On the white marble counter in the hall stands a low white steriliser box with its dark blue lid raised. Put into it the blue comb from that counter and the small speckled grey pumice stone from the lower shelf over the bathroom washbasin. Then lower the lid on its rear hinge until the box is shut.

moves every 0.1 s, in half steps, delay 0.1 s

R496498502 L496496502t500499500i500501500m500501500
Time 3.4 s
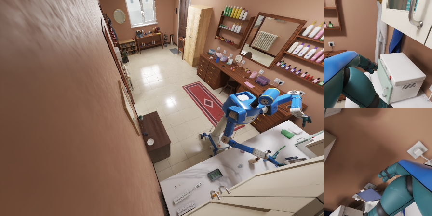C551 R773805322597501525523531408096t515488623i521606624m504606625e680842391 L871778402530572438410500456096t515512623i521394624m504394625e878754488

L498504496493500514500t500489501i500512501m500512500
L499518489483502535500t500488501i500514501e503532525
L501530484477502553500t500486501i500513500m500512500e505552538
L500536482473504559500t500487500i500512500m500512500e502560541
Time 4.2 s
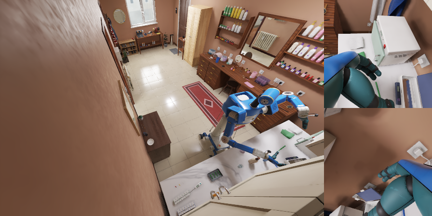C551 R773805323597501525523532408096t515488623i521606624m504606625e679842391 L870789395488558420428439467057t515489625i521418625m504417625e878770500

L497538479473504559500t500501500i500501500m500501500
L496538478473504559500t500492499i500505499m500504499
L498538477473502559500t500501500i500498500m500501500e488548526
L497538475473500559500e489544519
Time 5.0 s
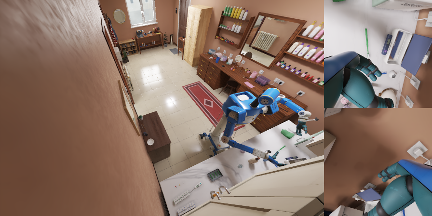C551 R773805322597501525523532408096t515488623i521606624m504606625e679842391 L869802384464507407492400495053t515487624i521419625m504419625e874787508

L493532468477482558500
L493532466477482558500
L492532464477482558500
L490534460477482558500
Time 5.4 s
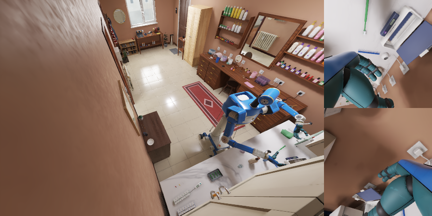C551 R773805322597501525523532408096t515488623i521606624m504606625e679842391 L869808376481478404535407515053t515487624i521419625m504419625e871804507

L488536457477482558500
L487538455477482558500e468592466
L487538453479480559500e468584464
L485536454484478559500
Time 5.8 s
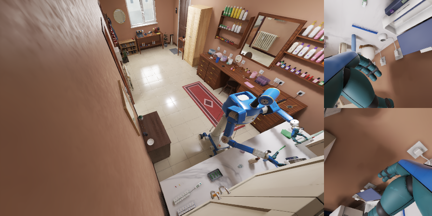C551 R773805323597501525523532408096t515488623i521606624m504606625e679842391 L868814369501461408561427531053t515487624i521419625m504419625e867818502

L482534453493476559500
L481534451503474556500
L480536445508474558500
L481540441508474558500
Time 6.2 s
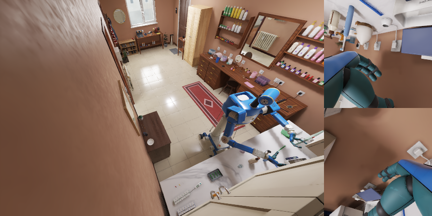C551 R773805323597501525523532408096t515488623i521606624m504606625e679842391 L866823357535467412579460547053t515487624i521419625m504419625e865827493

L478544435509474560500
L479548433511472559500
L475548434516474557500
L470550437525478552500
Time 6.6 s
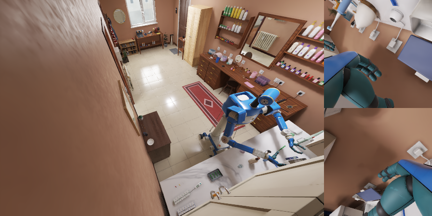C551 R773805322597501525523532408096t515488623i521606624m504606625e679842391 L864832346557487419580486558053t515487624i521419625m504419625e872823482

L464550442535486545500
L459550446548494539500
L456552450554498539500
L456552450556498538500
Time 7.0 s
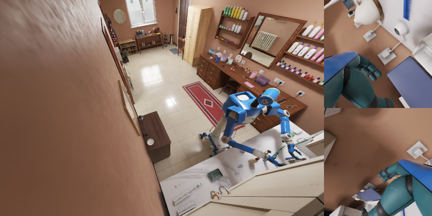C551 R773805323597501525523532408096t515488623i521606624m504606625e679842391 L856845334562530427577493563053t515487624i521419625m504419625e880811457

L453550456556500538500
L451544466556504538500
L448538480555510536500
L448534494554516534500
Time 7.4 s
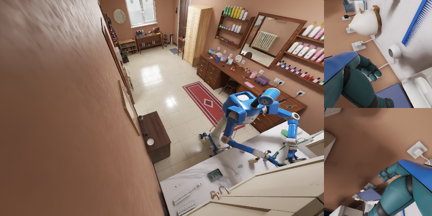C551 R773805322597501525523532408096t515488623i521606624m504606625e679842391 L848856327552563442580490560053t515487624i521419625m504419625e880801442

L446528503550520531500e484454434
L448524512549522532500e479490446
L442526517551522533500e472520451
L442524517552524535500
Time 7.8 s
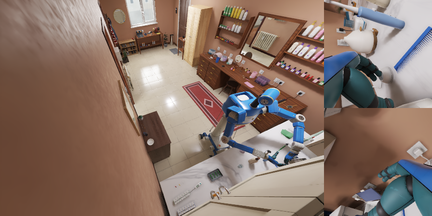C551 R773805322597501525523532408096t515488623i521606624m504606625e679842391 L838863328530587462588489545053t515487624i521419625m504419625e877792429

L440526518552526535500
L442526517552526535500
L448522516545522529500
L467510509528512518500
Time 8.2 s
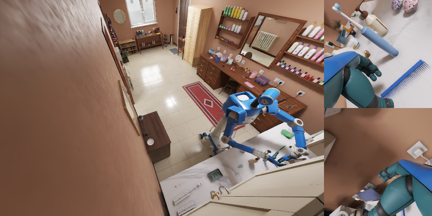C551 R773805322597501525523532408096t515488623i521606624m504606625e679842391 L826869332505600492596497527053t515487624i521419625m504419625e870799418

L486502507
hold
hold
hold
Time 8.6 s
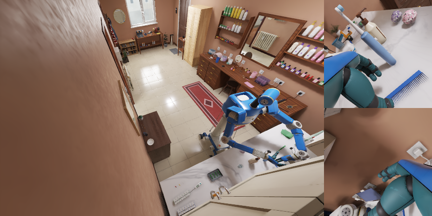C551 R773805322597501525523532408096t515488623i521606624m504606625e679842391 L823870334500600500597500524053t515487624i521419625m504419625e865802413

hold
L498496501
hold
L499494503
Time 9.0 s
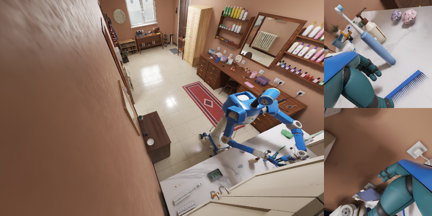C551 R773805322597501525523532408096t515488623i521606624m504606625e679842391 L823870334500600500597500524053t515487624i521419625m504419625e865802413

hold
hold
hold
L497536504
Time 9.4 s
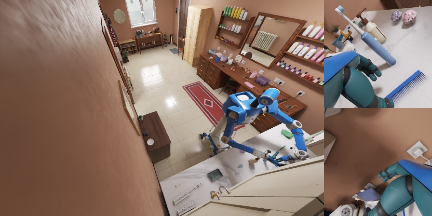C551 R773805322597501525523532408096t515488623i521606624m504606625e679842391 L823870334500600500597500524053t515487624i521419625m504419625e865802414

L496572506498502501500
L494590507
L497574504e472534491
L497552504
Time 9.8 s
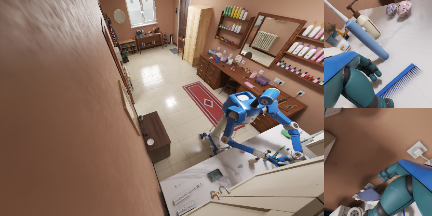C551 R773805322597501525523532408096t515488623i521606624m504606625e679842391 L823884334499600500597501523053t515487624i521419625m504419625e861809413

L497534504
L497516504
hold
hold
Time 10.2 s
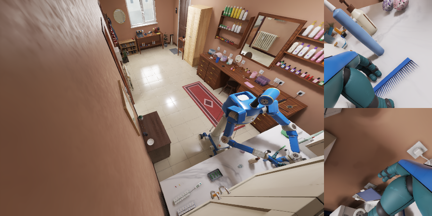C551 R773804323597501525523531408096t515488623i521606624m504606625e679842391 L823888334500600499597501523054t515488624i521419625m504420625e859811412

Lt500499500
Lt500498500
L500504504t500494500i500505500m500505500
L500500504
L502498504m500505500
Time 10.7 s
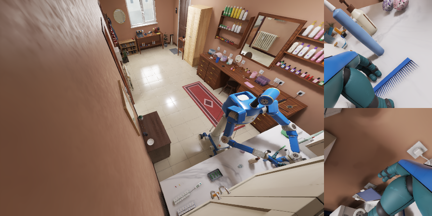C551 R773805323597501525523531408096t515488623i521606624m504606625e679842391 L823888334500600499597501523053t515488624i521420625m504420625e859811412

Lt500495500i500505500m500505500
Lt500496500i500505500m500505500
L499498503t500496500i500505500m500505500
Lt500496500i500505500m500505500
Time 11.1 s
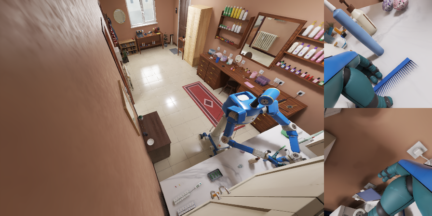C551 R773805322597501525523532408096t515488623i521606624m504606625e679842391 L823888334500600499597501523040t515482624i521426625m504428625e859811412

Lt500496500i500505500m500505500
Lt500496500i500505500m500505500
Lt500501500i500506500m500505500
Lt500501500i500506500m500499500
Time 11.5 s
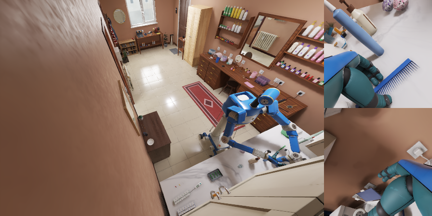C551 R773805322597501525523532408096t515488623i521606624m504606625e679842391 L823888334500600499597500523032t515480624i521432626m504434625e859811412

Li500506500m500499500
Li500506500
Lt500495499i500503499m500503499
Lt500490499i500503498m500504499
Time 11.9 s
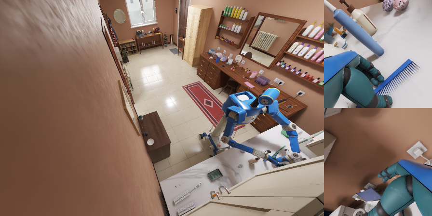C551 R773805322597501525523532408096t515488623i521606624m504606625e679842391 L823888334499600499597501523032t515482625i521436626m504433626e859811412

hold
Li500504499
Lt501494499i500504500m500502500
Lt501495499i500504500m500503500
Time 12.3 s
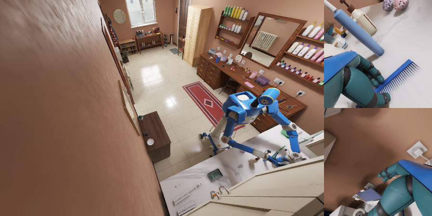C551 R773805323597501525523531408096t515488623i521606624m504606625e679842391 L823887334500600499597501523022t515475624i521438624m504436625e859811412

L499500503
L499492503i500503499
L499480503m500502499
L499458503
L501438502
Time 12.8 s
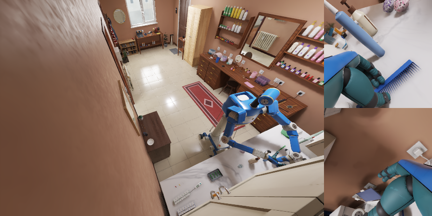C551 R773805322597501525523532408096t515488623i521606624m504606625e679842391 L823886334500600500597500523022t515475624i521440625m504437625e860810413

L504426503
L508426503500496500500
L520432506500478500500e534460521
L537444507500458500500e544460537
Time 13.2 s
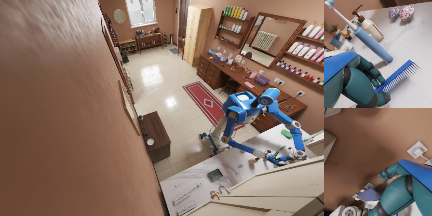C551 R773805322597501525524532408096t515488623i521606624m504606625e679842391 L824873334500600499597500525022t515475624i521440625m504437625e864804414

L553454508500444500500e548458550
L562462508500438500500
L568470508500438500500
L571478504500438500500
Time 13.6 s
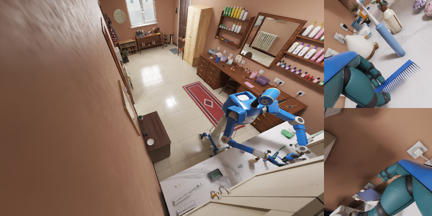C551 R773805322597501525524531408096t515488623i521606624m504606625e679842391 L834865335501600500581500558022t515475624i521440625m504437625e874796423

L576484497500438500500
L584488491500436500500
L592492485500438500500
L601496480500438500500e506480508
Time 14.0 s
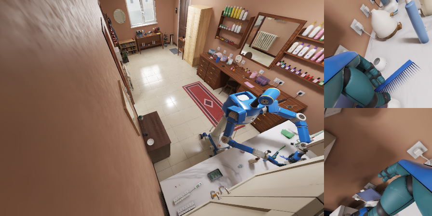C551 R773805322597501525523532408096t515488623i521606624m504606625e679842391 L850862334500600500551500586022t515475624i521440625m504437625e879790431

L605500479500438500500e502484499
L607502478499436498500e499488494
L603504475499438498500e494496487
L597502476499442498500
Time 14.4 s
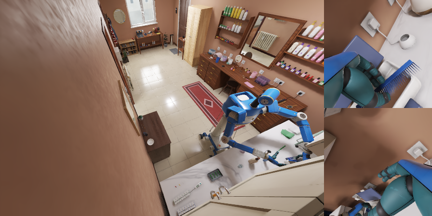C551 R773805323597501525523532408096t515488623i521606624m504606625e679842391 L873863329500600500506500600022t515475624i521440625m504437625e879787431

L564500485500460500500
hold
hold
L495496503499500498500
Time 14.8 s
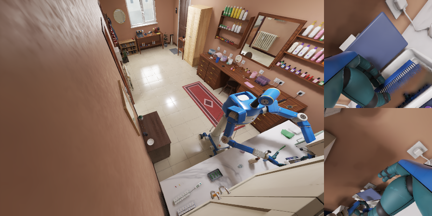C551 R773805322597501525523532408096t515488623i521606624m504606625e679842391 L882864327500600501488499599022t515475624i521440625m504437625e879787430

hold
hold
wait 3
L495496503
hold
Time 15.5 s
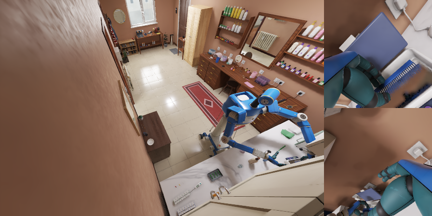C551 R773805322597501525523532408096t515488623i521606624m504606625e679842391 L882864327500600500488500599022t515475624i521440625m504437625e879787430

hold
L496496502
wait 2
L497520495
L498544490
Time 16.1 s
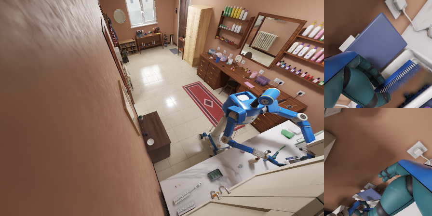C551 R773805323597501525523532408096t515488623i521606624m504606625e679842391 L881865327500600500488500599022t515475624i521440625m504437625e878788429

L498560490
L499556494
L499550498
L499542503
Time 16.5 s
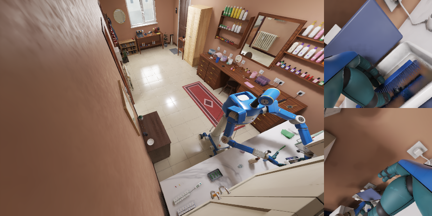C551 R773805322597501525523532408096t515488623i521606624m504606625e679842391 L881875325500600501489499599022t515475624i521440625m504437625e876793426

L497530504
L497524504
hold
L496502502
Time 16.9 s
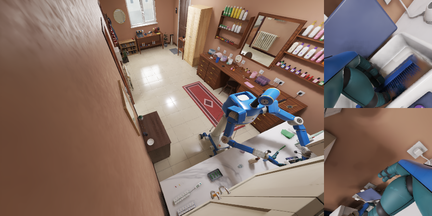C551 R773805323597501525523532408096t515488623i521606624m504606625e679842391 L881882325500600500489500599022t515475624i521440625m504437625e874798424

hold
L497496504
hold
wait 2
Lt500497500i500499500m500500499
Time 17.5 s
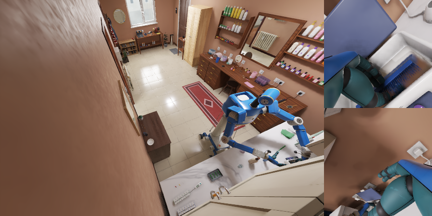C551 R773805322597501525523532408096t515488623i521606624m504606625e679842391 L881882325500600500489500599022t515475624i521440625m504437625e874798425

Lt501500500i500494500m500495500
Lt500502500i500490500m500493500
Lt500503500m500493500
Lm500496500
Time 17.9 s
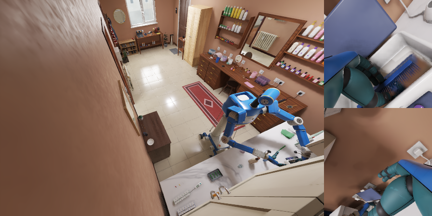C551 R773805322597501525523532408096t515488623i521606624m504606625e679842391 L881882325500600500488500599029t515475624i521432625m504431625e874798425

hold
L496490502
L496480502
L498452501
L496424502e516456510
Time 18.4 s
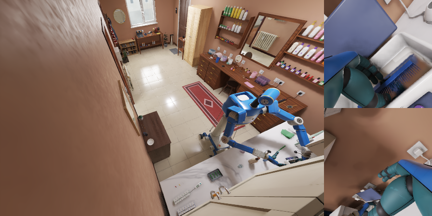C551 R773805322597501525523532408096t515488623i521606624m504606625e679842391 L881881325500600500488500599033t515477624i521429625m504429625e874798425

L493404503e519444511
L484402508498500501500
L460410513492502502500
L434420520485506501500
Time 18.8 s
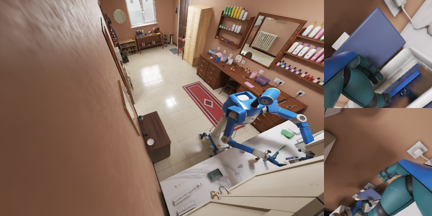C551 R773805322597501525523531408096t515488623i521606624m504606625e679842391 L880866325500600500488500599033t515477624i521429625m504429625e878788428

L406430527479510499500
L393434531476510500500
L385436533476510500500
L385436533476510500500
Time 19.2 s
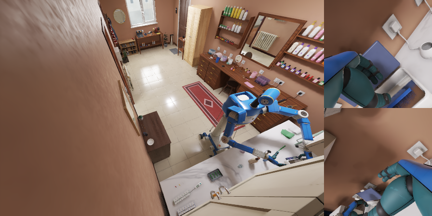C551 R773805323597501525524532408096t515488623i521606624m504606625e679842391 L863850330500599485494515599033t515477624i521429625m504429625e883781439

L385438533476510500500
L384438531474510501500
L386438530474510501500
L387438532476512500500e498516501
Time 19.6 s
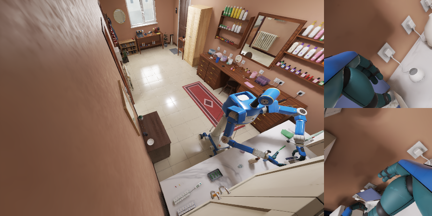C551 R773805322597501525524532408096t515488623i521606624m504606625e679842391 L843840335499596471500529596033t515477624i521429625m504429625e884782444

L387438532476512500500e496518491
L387438532476510500500e494524483
L386438530474510501500e489532472
L392440529476510500500e486534467
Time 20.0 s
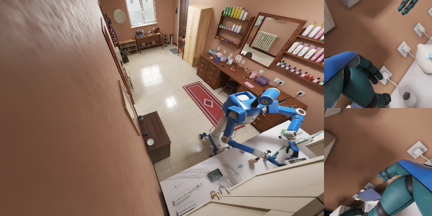C551 R773805323597501525523532408096t515488623i521606624m504606625e679842391 L819826341496589454507546588033t515477624i521429625m504429625e883787442

L428460521485508501500e491522476
L468482511e493508486
L495496503
L501498502500500500500
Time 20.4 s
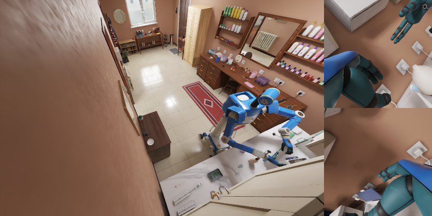C551 R773805322597501525523532408096t515488623i521606624m504606625e679842391 L807820343493584446510554583033t515477624i521429625m504429625e882790439

L501498502
B497499497
B489496488
B476492474
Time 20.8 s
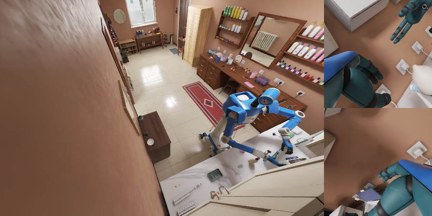C551 R773805322597501525523532408096t515488623i521606624m504606625e679842392 L807820343493584446510554583033t515477624i521429625m504429625e881790439

B464489461
B453486449
B445483440
B438482433
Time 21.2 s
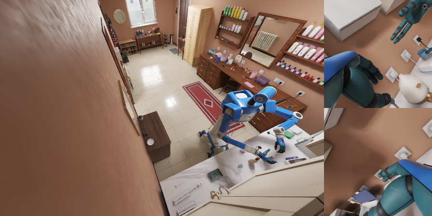C551 R751805332599501515514532406096t515488623i521606624m504606625e664842411 L788821349487584448519554582033t515477624i521429625m504429625e870790437

B436482431
B436483431
B440483434
B446485440
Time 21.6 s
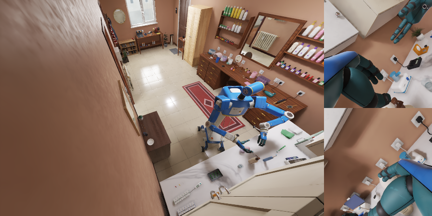C551 R710805359600501495495531405096t515488623i521606624m504606625e642842452 L749820369478584451534554577033t515477624i521429625m504429625e849790438

B455487451
B465492462
B478495476
B490498489
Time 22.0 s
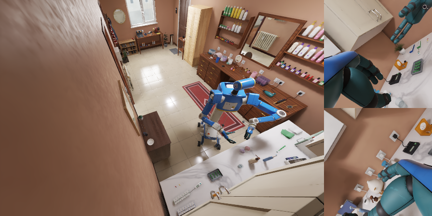C551 R682805383598500481482532407096t515488623i521606624m504606625e631842485 L722819387472584454546554571033t515477624i521429625m504429625e836789443

B497495493
B499489488
L494504496 B497479478
B495471469
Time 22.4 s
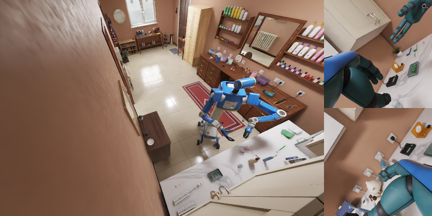C551 R683804387597502477478531408096t515488623i521606624m504606625e629842492 L722820390468584456547554569033t515477624i521429625m504429625e833788443

B492463460
B490459451
B487454443
B485449437
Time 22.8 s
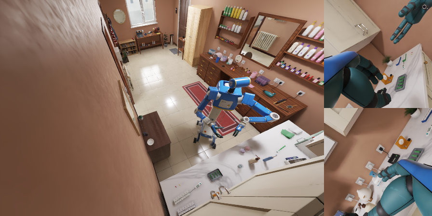C551 R651805401594501467468532411096t515488623i521606624m504606625e612842510 L691820399464584459555554564033t515477624i521429625m504429625e806790436

B484443431
B483439425
B482435422
B480431418
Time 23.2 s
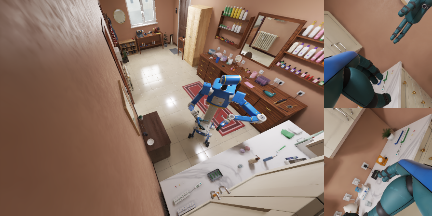C551 R602805433585502447449532420096t515488623i521606624m504606625e584842556 L640821423456584469568554550033t515477624i521429625m504429625e754790435

B479429415
B479430414
B479430414
B479430415
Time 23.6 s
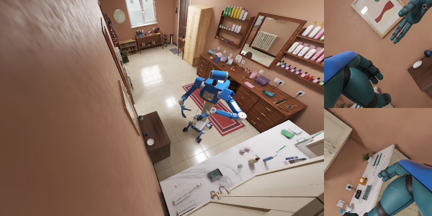C551 R555805485569501428431532435096t515488623i521606624m504606625e569842606 L590820465450584480578554532033t515477624i521429625m504429625e704790448

B480431416
B481434420
B482436423
B483441428
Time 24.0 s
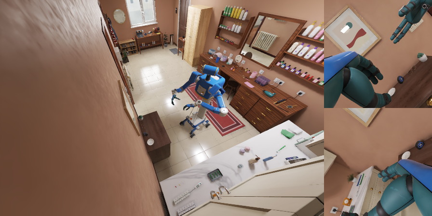C551 R525805542550501413418532453096t515488623i521606624m504606625e567842656 L554820514447584492583554513033t515477624i521429625m504429625e662790471

B484446434
B486451440
L510496493501500502500 B489457448
B491463456
